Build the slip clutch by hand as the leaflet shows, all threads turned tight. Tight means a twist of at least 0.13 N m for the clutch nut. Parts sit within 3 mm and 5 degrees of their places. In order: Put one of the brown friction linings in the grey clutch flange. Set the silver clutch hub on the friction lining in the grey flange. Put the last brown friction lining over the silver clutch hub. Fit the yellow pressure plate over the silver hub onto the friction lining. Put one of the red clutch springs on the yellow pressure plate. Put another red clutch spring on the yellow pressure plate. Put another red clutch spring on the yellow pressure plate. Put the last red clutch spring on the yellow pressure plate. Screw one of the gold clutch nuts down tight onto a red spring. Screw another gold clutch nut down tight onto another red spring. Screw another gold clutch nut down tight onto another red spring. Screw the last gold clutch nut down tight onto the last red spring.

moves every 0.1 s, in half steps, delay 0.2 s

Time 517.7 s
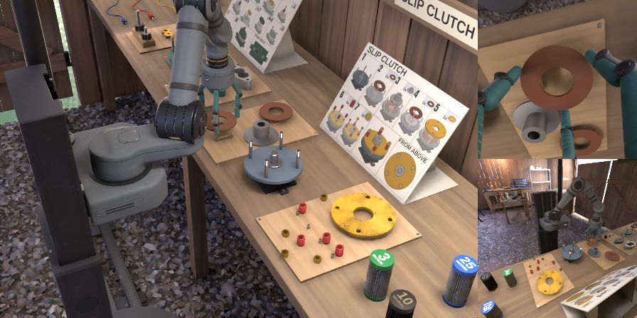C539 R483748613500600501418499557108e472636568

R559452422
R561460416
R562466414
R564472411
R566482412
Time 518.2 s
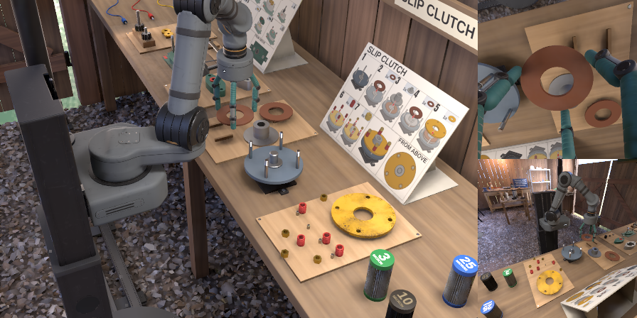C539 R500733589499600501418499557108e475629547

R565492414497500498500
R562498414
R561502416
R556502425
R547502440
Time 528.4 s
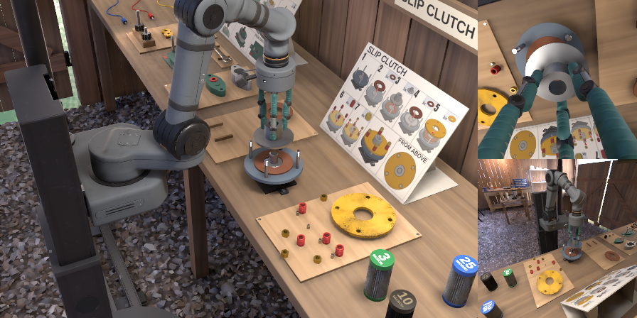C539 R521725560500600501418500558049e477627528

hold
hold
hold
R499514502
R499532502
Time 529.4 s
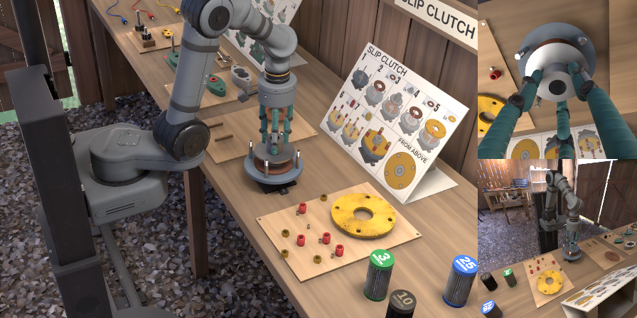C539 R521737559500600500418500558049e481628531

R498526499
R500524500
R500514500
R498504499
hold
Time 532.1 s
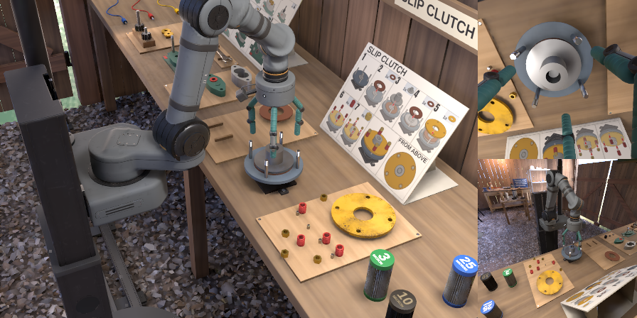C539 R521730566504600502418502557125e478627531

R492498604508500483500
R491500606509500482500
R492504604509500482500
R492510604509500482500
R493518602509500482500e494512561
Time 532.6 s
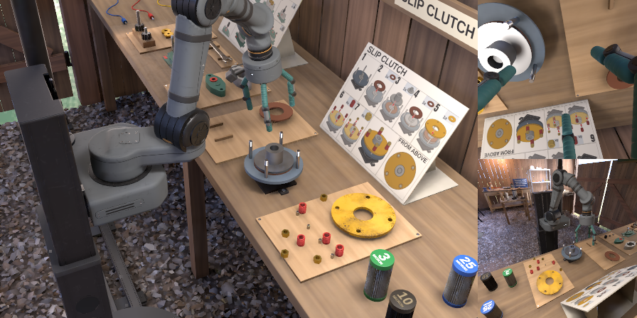C539 R519730594521597508419512558124e475628544

R492522601509500482500
R493526600510500480500
R494532598510498480500
R494536595509498482500
R494534591508500483500
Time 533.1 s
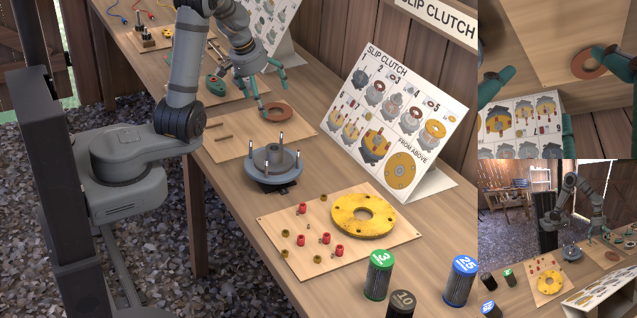C539 R518736618536592514422521559124e473632564

R495526576508500486500
R496518559507498488500
R500510530
R501504508502500497500
hold
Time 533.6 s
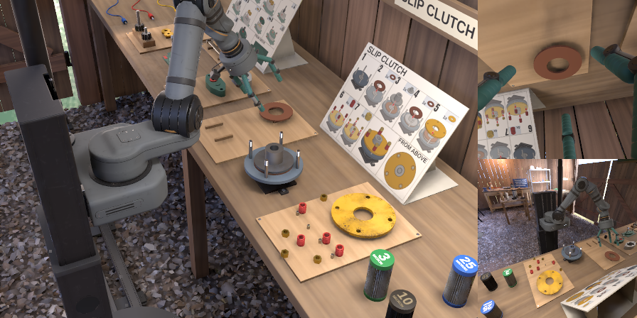C539 R517743636546587519425527560125e470639580

hold
R513514502495500514500
R525530506488500526500
R533538510486500532500
R529538512486500532500
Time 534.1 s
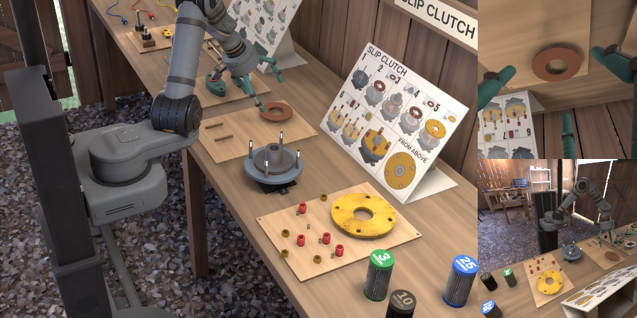C539 R520747637535592514422521559124e474641583

R526534509488498533500
R526534509488498533500
R527536510487498530500
R524534511488498529500
R515520506494498518500
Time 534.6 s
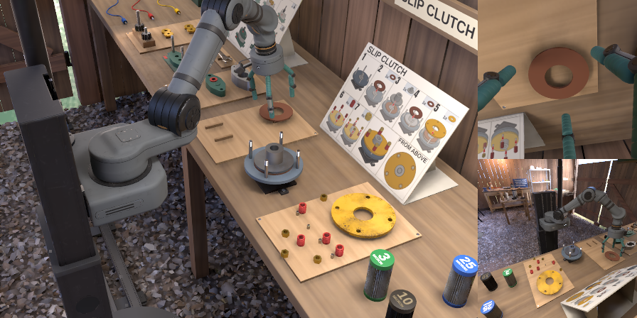C539 R527757639505600501418503558124e490657593

hold
hold
hold
hold
hold
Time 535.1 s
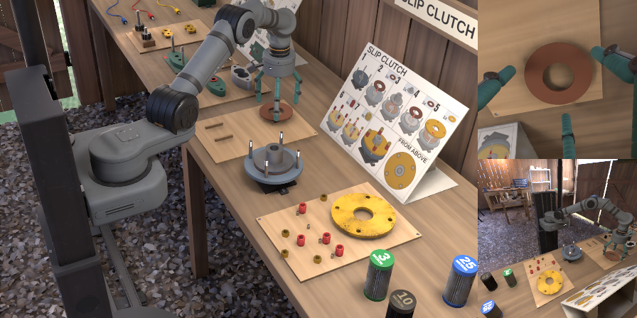C539 R528758640500600500418500557124e494664596

R497508500
R496516502
R498518503
R499512502
hold
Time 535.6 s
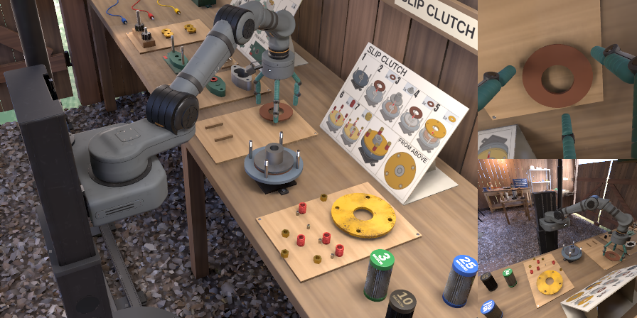C539 R528761640500600500418500557125e494665597

hold
hold
hold
R500500500500500500475
hold
hold
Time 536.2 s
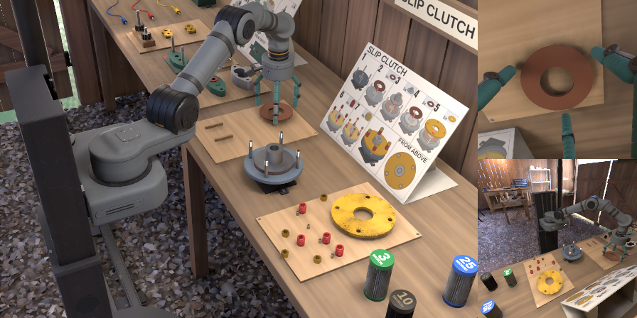C539 R528761640500600500418500557123e494665597

hold
hold
hold
hold
hold
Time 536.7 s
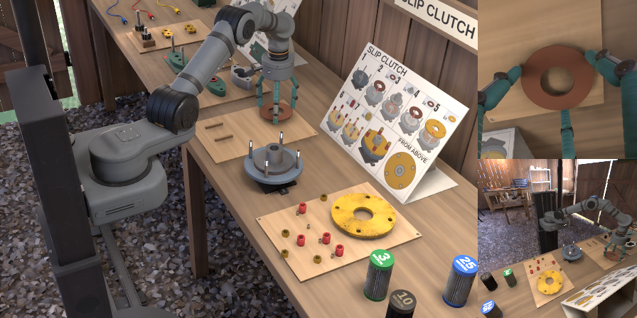C539 R528761640500600500418500557108e494665597

R500486500
R500458500
R500432487
R496418465
R495426436
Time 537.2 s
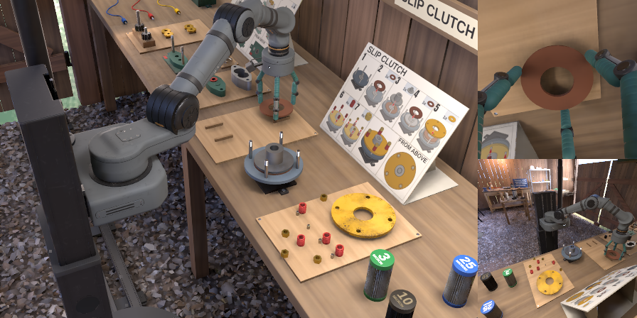C539 R528753639500600500418500557108e493661595

R493444412
R492460397
R492464394
R492466394
R492470391
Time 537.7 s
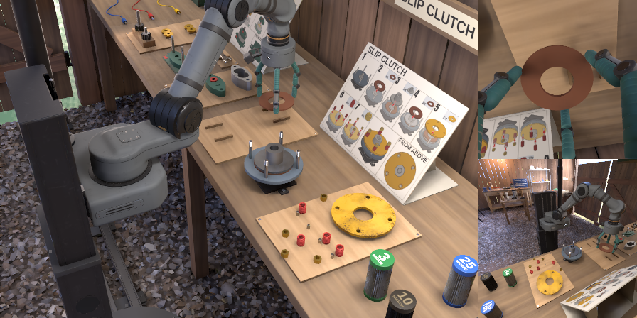C539 R526738617501600501418500557108e489642575

R491476388
R491480388
R493486390
R493494390
R493500392
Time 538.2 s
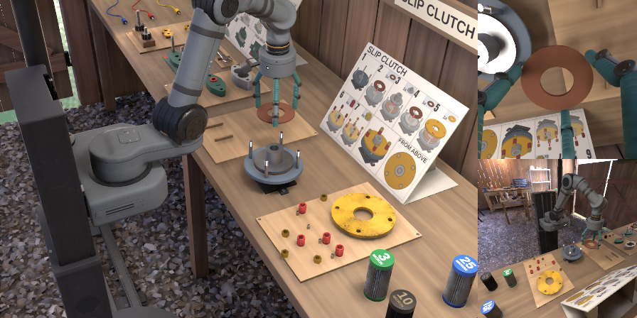C539 R523732588500600501418500557108e483631552

R492502394
R492502407
R495504424
R496502449
R500500477
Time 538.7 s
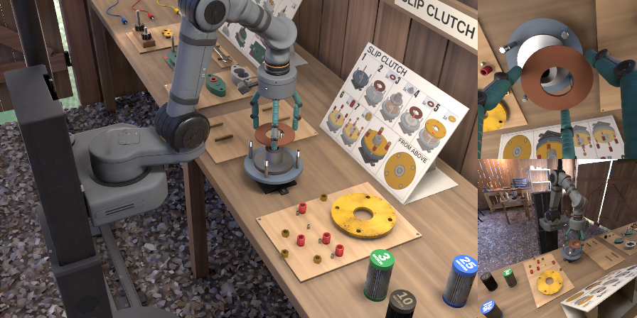C539 R521732562500600501418499557108e478627535

hold
hold
R499500502
R500510500
R500528503
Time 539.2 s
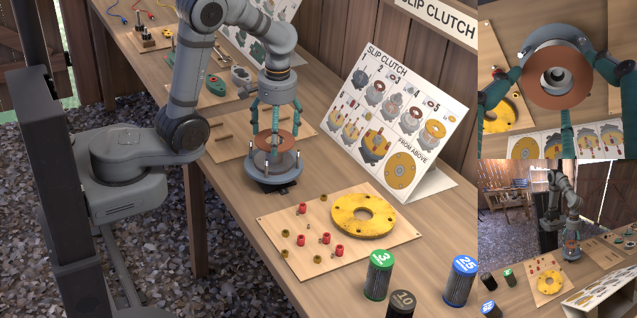C539 R521732559500600500418500557108e478627533

R500536503
R499530502
R500528500
R500538500
R500542500
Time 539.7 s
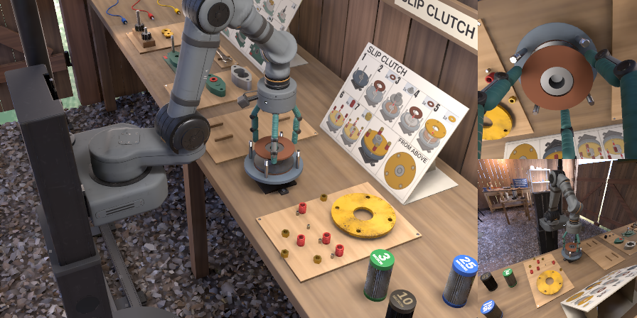C539 R521740559499600500418499557108e482628536

R500534500
R500522500
hold
hold
hold
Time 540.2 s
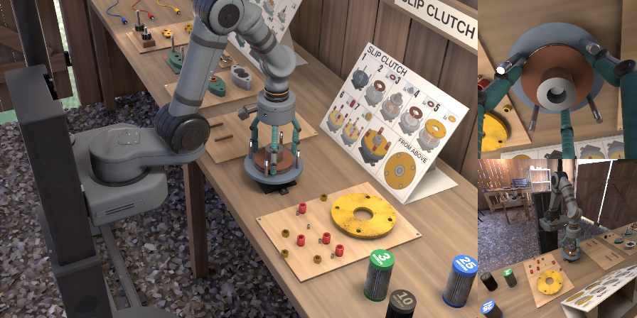C539 R521747559500600500418500557108e486630539

R500502500500500500511
hold
hold
hold
hold
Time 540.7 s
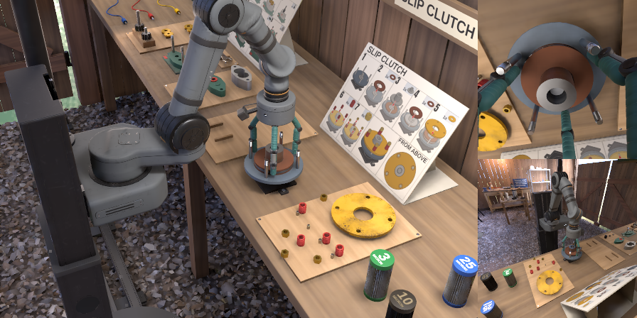C539 R521748559500600500418500557119e487630539

hold
R500486500
R500460500
R504434498
R508414493
R528424476495506496500
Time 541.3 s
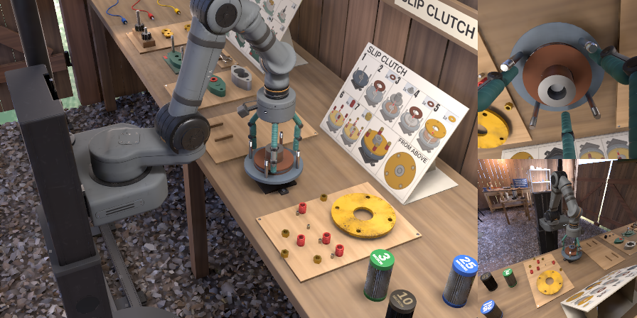C539 R521742559500600500418500557119e482628536

R556458452490514490500
R578484436485520486500
R584496431485522486500
R584502431486522485500
R584506431485520484500
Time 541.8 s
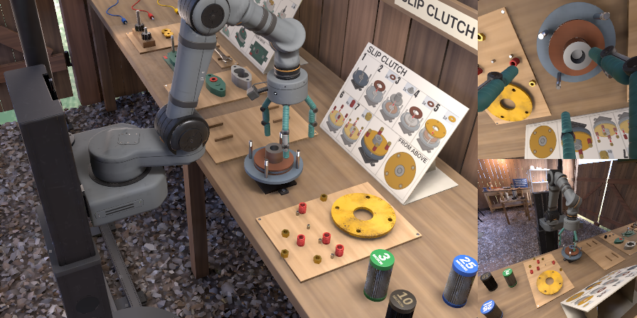C539 R536729546508599491426512567119e482628532

R584512431486520482500
R583520432487520480500
R580526433487520480500
R579532434487520480500
R580538437488520479500
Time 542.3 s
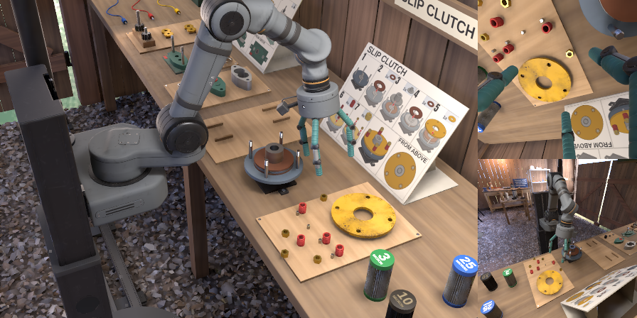C539 R556732529518596478441528576119e495632532

R578540439490520477500
R569536444492516481500
R555528456494512485500
R536518472495508486500
R517508488
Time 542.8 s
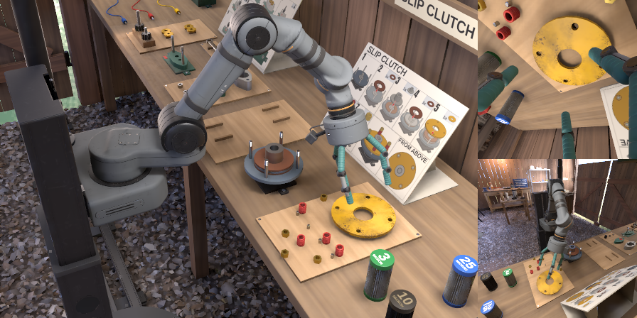C539 R577742512528589465462544581119e508641531

hold
R499500502500500500500
hold
R502500501
hold
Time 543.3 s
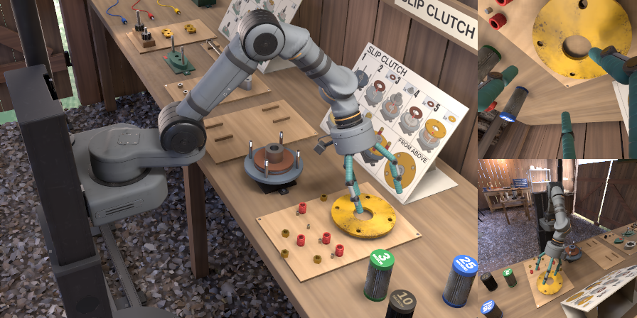C539 R578743510531588463465546582119e510642531

hold
R503512490510500510463
R507526480520500517500
R512532474524500521500
R511530478526500522500
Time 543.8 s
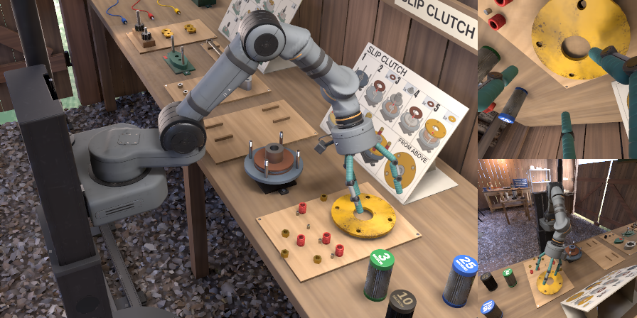C539 R579746509525592469463538584113e513644527

R509528482527500520500
R510528480527500520500
R511528478527500520500
R510528480524500518500
R506530489514500511500
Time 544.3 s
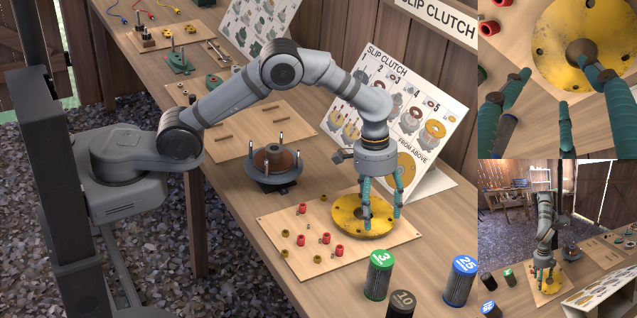C539 R582754503505600493459508591082e524657513

R502528497
R500522503
R500516500
R500510500
hold
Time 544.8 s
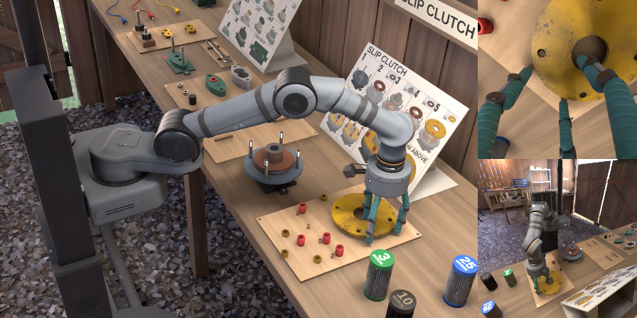C539 R582760502500600500458500591082e528665509

hold
hold
hold
R501500498500500500460
R500500500500500500460
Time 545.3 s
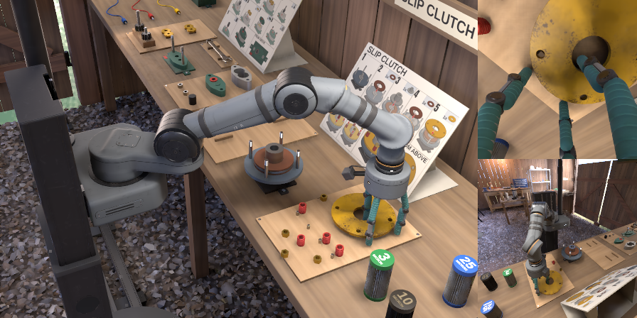C539 R582761502500600499458501591082e528665509

R500500500500500500460
R500500500500500500460
R502500497500500500460
R502500497500500500490
R502500497500500500490
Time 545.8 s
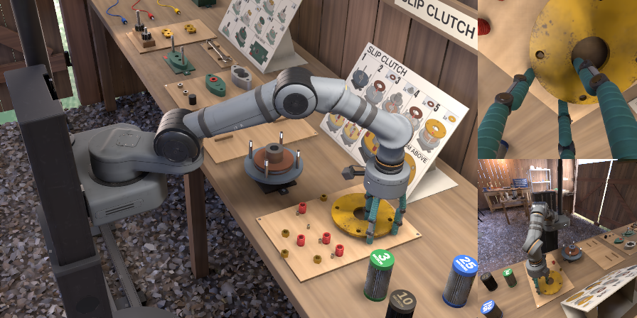C539 R582761502500600500458500591069e528665509

R502500497500500500490
R501498498498500499500
R500488500488500493500
R499474502477500488500
R498462506466498485500
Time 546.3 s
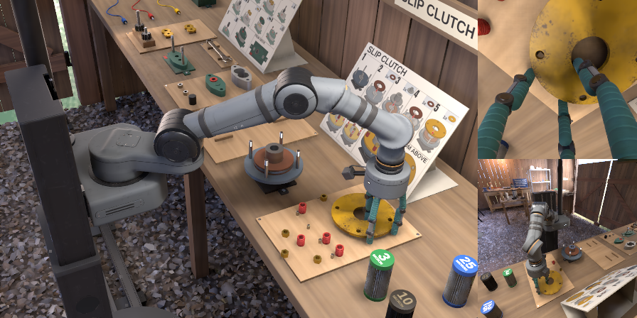C539 R582760502502600495459506591068e527663510

R497460510466498485500
R495462514468498486500
R492462514468500486500
R490458517468500486500
R489456522468500486500
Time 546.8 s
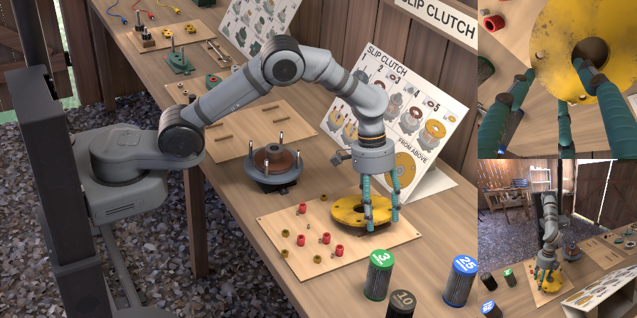C539 R581750505517592464462540583068e519651526

R486458525466500485500
R485460526465502486500e482494557
R484464531467502488500
R484466531466500485500
R482468534466500485500
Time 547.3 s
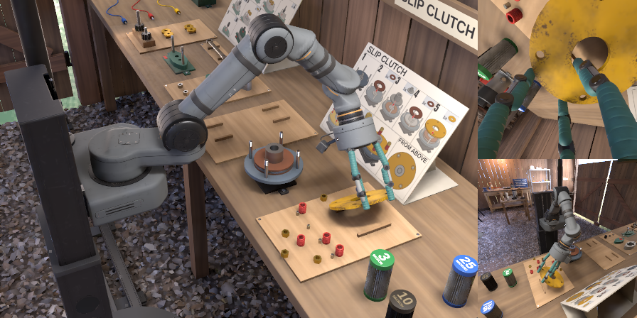C539 R578741510528575440469566568068e514648542

R481470536465502486500
R482472534468502486500
R483468532474500488500
R488446519485500494500
R494420505
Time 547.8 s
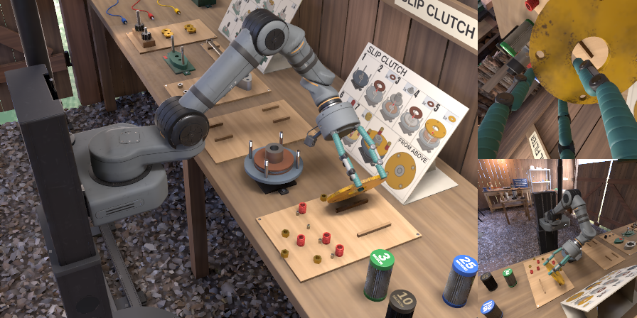C539 R575733519537549421479587544068e512653559

R497406498501502498500
R494400501
R485402514
R472408524
R450432537
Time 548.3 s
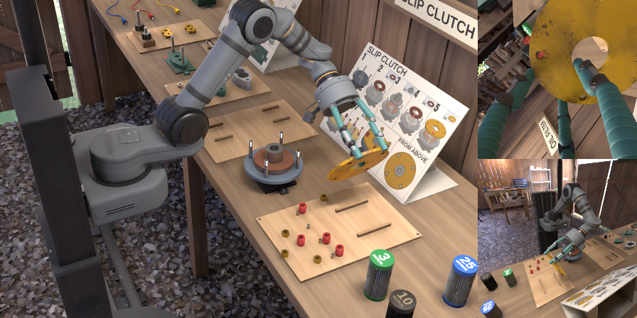C539 R572708522537548420479588543068e502642556

R436456549
R426478559
R423492562
R420498560
R420498560
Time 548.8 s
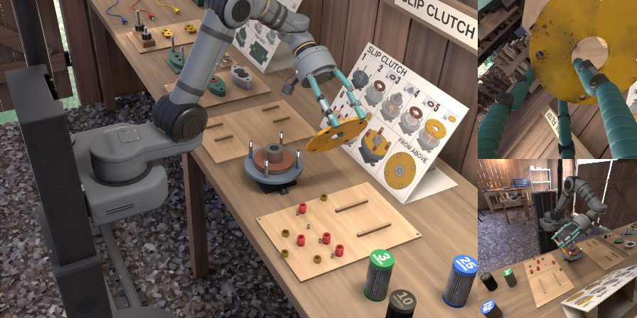C539 R555700536538547420480589542068e489635561

R420498560
R422500561
R420500560
R423498560
R423498560
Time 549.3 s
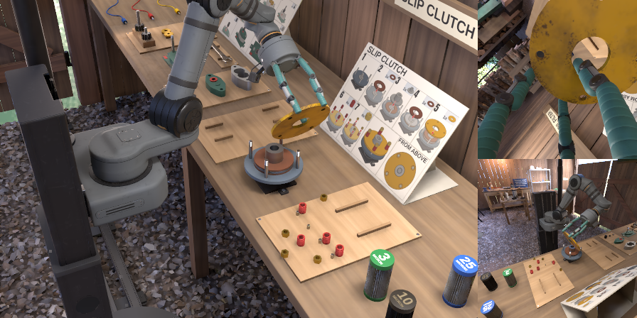C539 R534701552538546420481589542068e478634570

R426498555
R439498544
R456498532
R478498516502500501500
R494496505
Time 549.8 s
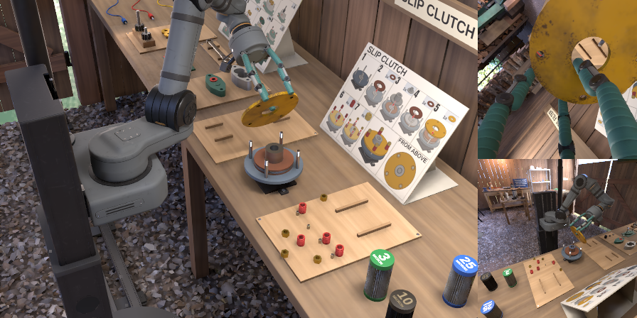C539 R518701565537546420481589542068e469634579

hold
hold
R497516500500500500504
R497538500
R497552500498498499500
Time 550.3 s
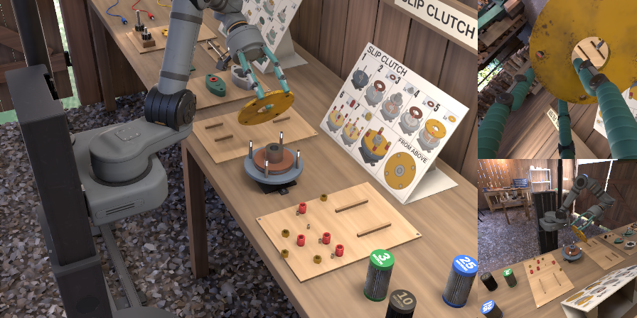C539 R518704565537546420481589542068e469635580

R498552499
R502540491504498501500
R507524480509500504500
R510514473518500509500
R510510473528500513500
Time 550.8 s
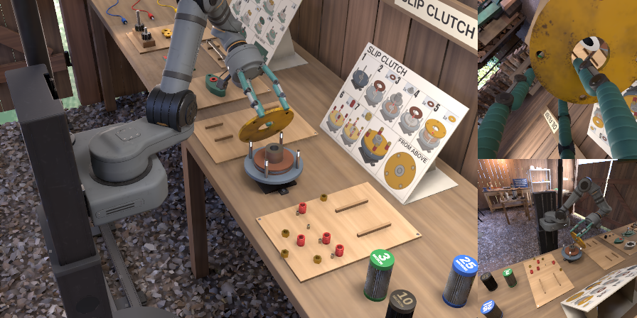C539 R519715563539547421480588543069e472638584

R509510474534500515500
R509512474532500514500
R510512477531500516500
R510514480531500516500
R510514480532500514500
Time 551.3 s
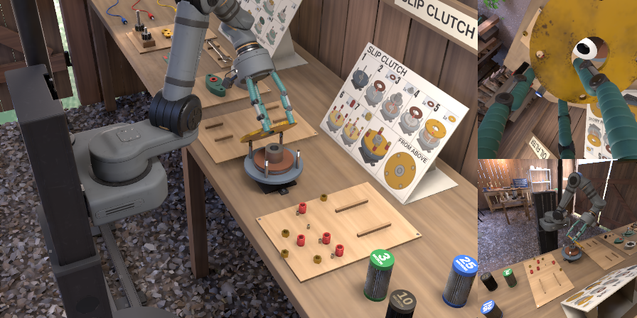C539 R522721556529575441468566568069e473630563

R509516482532500514500
R508518483529500514500
R506520485531500516500
R506520485532500514500
R506520485532502514500
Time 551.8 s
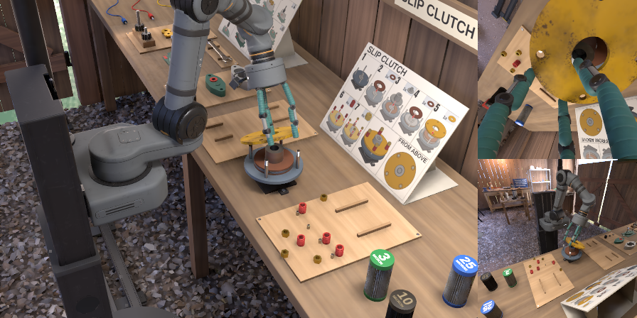C539 R524726552518591464461540583069e474627544

R506522489532500514500
R506522492529500514500
R505520494529500514500
R504518495528500513500
R502508497528500513500
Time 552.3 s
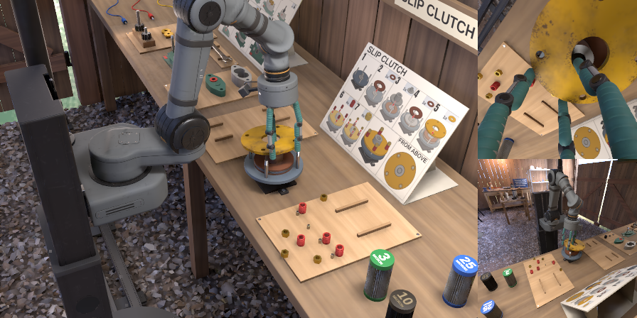C539 R525733549505600493458509590069e478627531

R502496497524502511500
R502492501517502508500
hold
hold
R499494502
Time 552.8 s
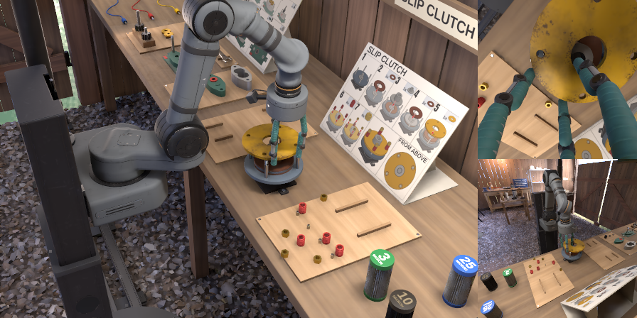C539 R526735549497600509458491590069e482628525

R498496499
R502498494
R504500488
R506502485
R508504483
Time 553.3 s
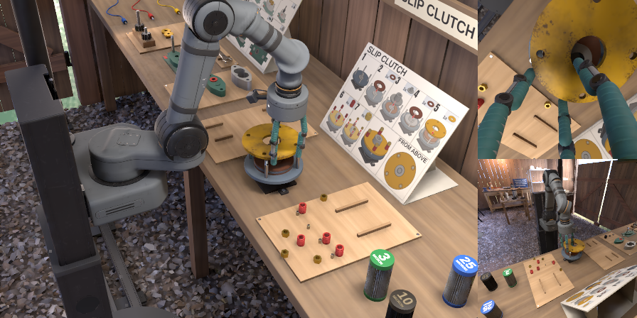C539 R526735548497599510458490590069e482628525

R508504483
R506502485
R506500485
R504500488
R502498494500500500500
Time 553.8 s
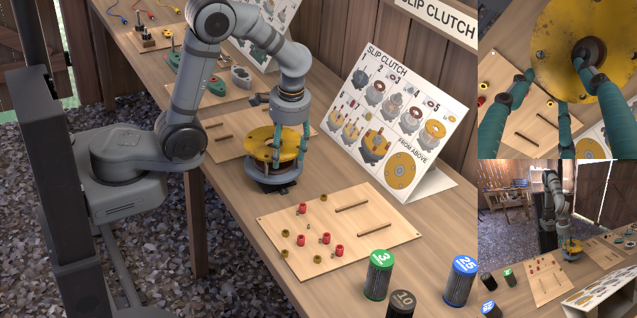C539 R527735546497599510458490590069e483628523

R500494500
R498494503
R497494508
hold
hold
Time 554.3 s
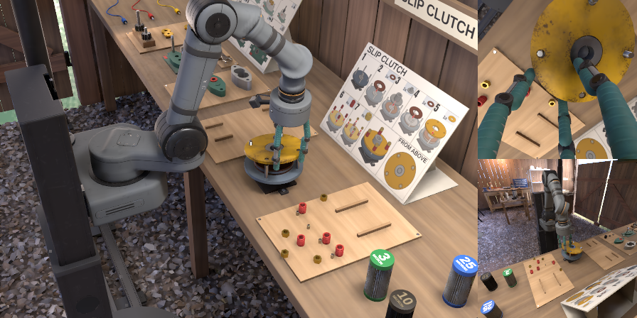C539 R527736545497600509458490590069e483628524

R497502508501500498510
R497502508501500498504
hold
hold
R496500505503500502500
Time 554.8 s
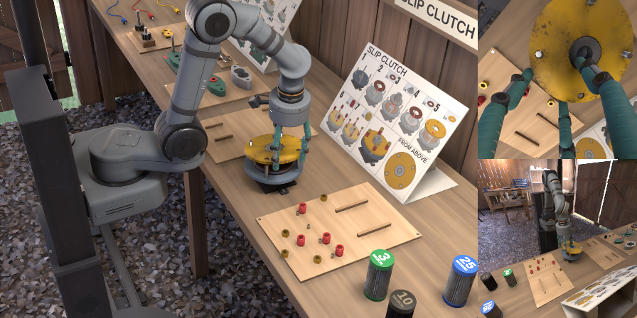C539 R527736546498600510458490590073e483628524

R498498503511500508500
R499496502521500516500
R499496502527500518500
R499496502529500514500
R499498502528500513500
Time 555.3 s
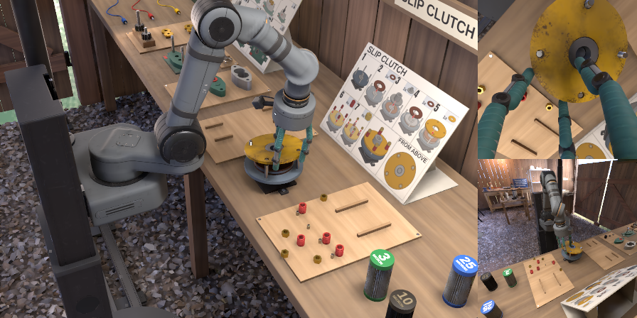C539 R527735545488596525460472587073e488630519

R499500502528500513500
R498504503529500514500
R498508503529500514500
R496510505528500513500
R496508505524500511500
